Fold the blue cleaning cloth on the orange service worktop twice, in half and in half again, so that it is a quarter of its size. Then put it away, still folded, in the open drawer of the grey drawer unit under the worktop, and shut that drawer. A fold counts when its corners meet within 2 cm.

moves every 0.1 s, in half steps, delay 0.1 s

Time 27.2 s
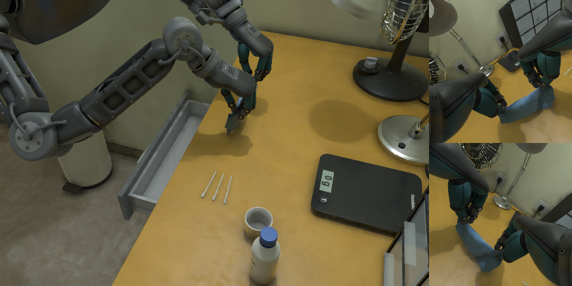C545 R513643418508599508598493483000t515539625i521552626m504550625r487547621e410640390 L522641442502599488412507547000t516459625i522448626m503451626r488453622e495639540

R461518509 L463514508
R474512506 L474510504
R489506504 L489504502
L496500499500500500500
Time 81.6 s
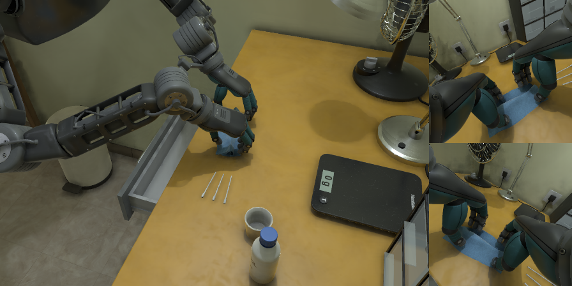C545 R510660408506598520600495493035t515522624i521572625m504572625r487573622e398640383 L512661427500598478403505524036t515478624i521428625m504427625r488427621e486646530

R500516500 L500518500
R500510500 L502510500
hold
R498508501
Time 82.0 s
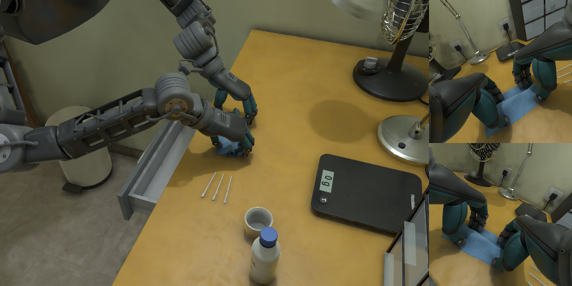C545 R511662408507598521600495493035t515522624i521572625m504571625r488573622e397641383 L512663426500598478403505524036t515479624i521428625m504427625r488427621e486646531

hold
Rm500502501
Rt500493500i500506500m500508501r500507500 L500508502t500507500i500493500m499494500r500493500
R502508500t500479499i500518500m501521500r500520499 L504508501t500521500i500481500m499480500r500485501
R508508500501502502500t500464498i500528500m501536499r500536497 L511508498t500537497i500472500m499469499r500472501
R516508500t501464496i500526499m501537497r500531498 L517508498t500540494i500474499m500462496
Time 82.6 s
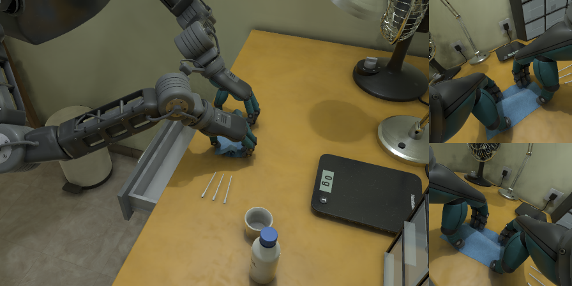C545 R511662408507598520600495493058t516512624i521584626m504585625r487586622e397641383 L513663426500598478403505524059t516489625i521415626m504415626r488416622e486646531

R519510498501504502500t500469492m500523497r500515499 L521510499500498502500t499531491m500481498r500485499
R521506497t500482492m499506499r500501501 L525506498m501497500r500493499
R525502498502504500500t499491495m499496502 L530504497500498502500t499497502r499494499
R521502497t499507503m499494502r500497502 L526504496t500489506m500504502r499495499
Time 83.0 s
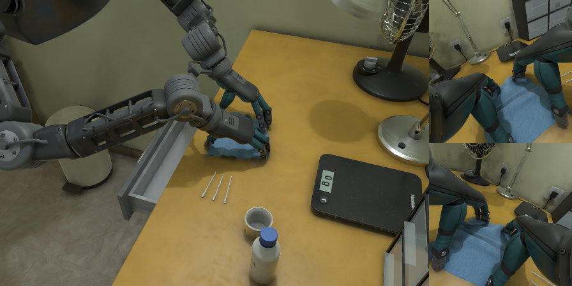C545 R516663407506598521599496491096t516474617i521605624m504613623r488609621e401641385 L517664426499597478403504523096t516526616i521394624m504391624r488395622e487645530

R515504497501502502500t499513506m499494502 L519504498t500488506m500502501r499496500
R506506499t499512506m499495502 L508504500499500504500r499498500
Lt500496501r500501500
Rm499497501 Lt500497501r500502500
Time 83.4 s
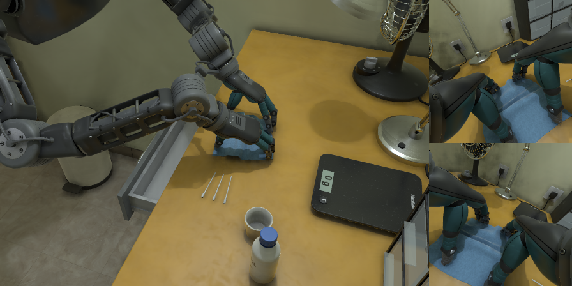C545 R519662407507597522599496490096t515485622i521605624m504607625r488606622e404640386 L521663425498597477403504522096t515514623i521394624m504395625r487391621e487644529

Lr500502500
Rr500500499
Lt499500500
Rt500501501 L500504502m499498500
R496504499r500501500 L500502502
R496498499 L499496504
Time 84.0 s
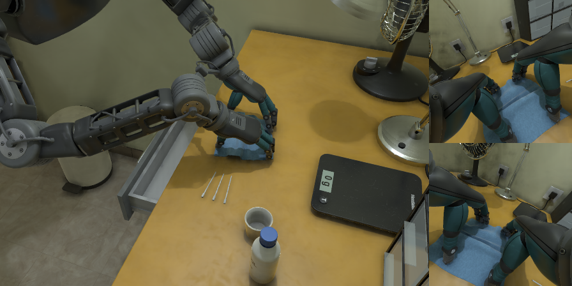C545 R519662407507597522599495490096t515487623i521605624m504606625r488606621e404640386 L521663425498597477403504522096t515512623i521394624m504395625r487393621e487644529

R497488497499498504500 L501486506502500500500
R497476495497496503500 L500474508504502499500
R499464494493494503500m500501500 L501466513506504499500
R500462492491490504500 L502462517510506500500m501501500
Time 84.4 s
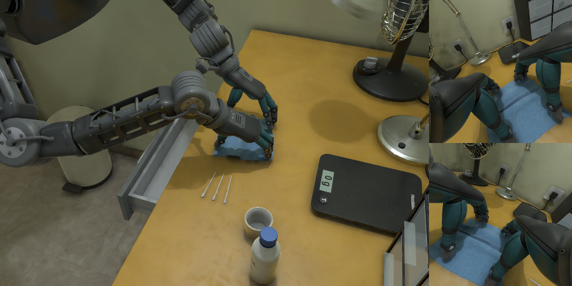C545 R518660407505598521600497491096t515488623i521605624m504604626r488607622e405639386 L521661426498598479403503523096t515512623i521394624m503393625r487393621e488644529

R499464494488488505500 L501462521512508501500
R499466494488488505500 L499466520512508501500e520474501
R499474496489490504500 L499474514510506500500e522474503
R500484498493492503500 L500484510508502500500e518478502
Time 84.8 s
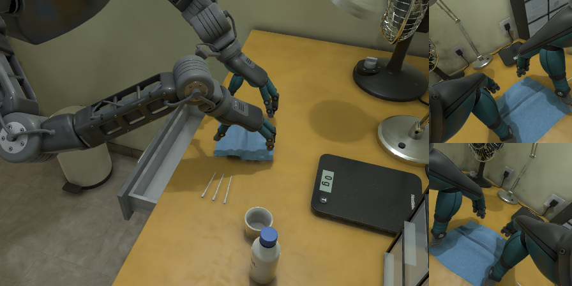C545 R518652405500599514600500499096t515488623i521605624m504606626r488607622e408634384 L521654430497599486404501528096t515512623i521394624m504394625r487393621e492640529

hold
L500498502
hold
hold
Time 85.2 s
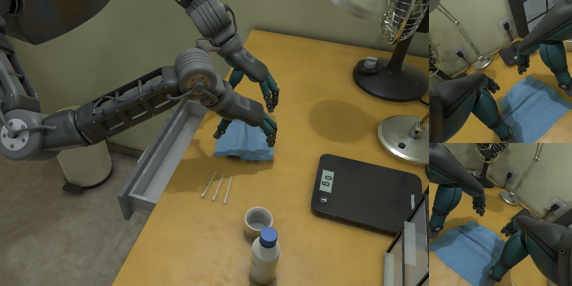C545 R518650404499599511600501502096t515488623i521605624m504606626r488607622e410632383 L521652432497599490404500529096t515512623i521394624m504394625r487393621e494637530

hold
R500506502502502499500t500505502i500498501m500498500r500497500 L499506498498498500500t500498501i500503501m500503500r500503500
R501512502505506497500t500515501i500488501m500489499r500488500 L499514496494496499500t500489501i500516501m500512500r500513500
R503524505507510496500t500514501r500488500 L499524494490490500500t500488501m500512500r500513500
R504532507512512495500i500489500m500489500r500488500 L500532492488486499500t500487501i500512500m500512500r500513500
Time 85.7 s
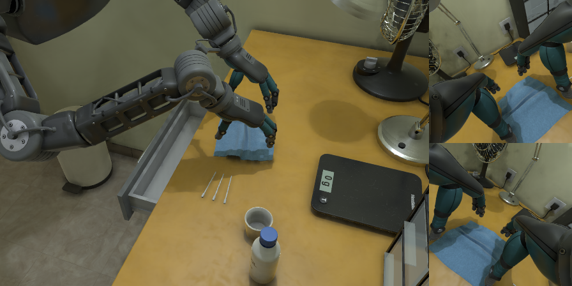C545 R518651405500599512600500500093t515493624i521601626m504602626r488602622e409633384 L521652431498599488404501527095t515510624i521400625m504398625r487398621e493638530

R504536509512510495500i500490499m500488500r500488500 L500536490488486499500m500505500r500506500
R503536505509510496500t500509498i500497501m500504501r500503501 L500536492490490498500i500501500m500505500r500504500
R501532502505506497500t500515497i500511500m500513500r500517500 L499532496494494499500t500498498
R501528502t500499500i500509501m500495500r500501500 L500528500t500498500i500504500m500505500
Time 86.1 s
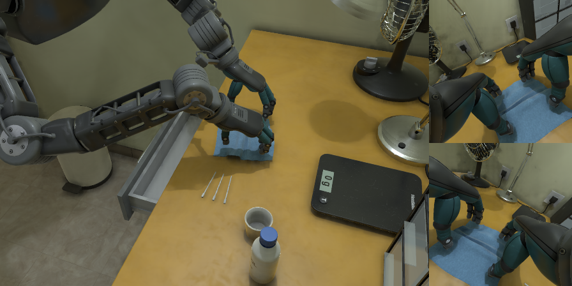C545 R519658406505598520600497493067t515506625i521587625m504590626r488589622e406638386 L521659429500598480402503519070t515496625i521412625m504409625r487410621e490642531

R500520502t500499500i500492499m500490499r500491499 L500520500t500499500i501500500m500501500
R500512500i500490499r500491499 L502514500i500499500
R498508500i500492499m500495500r500491499 Li500498500
R498508500t500507500i500501500
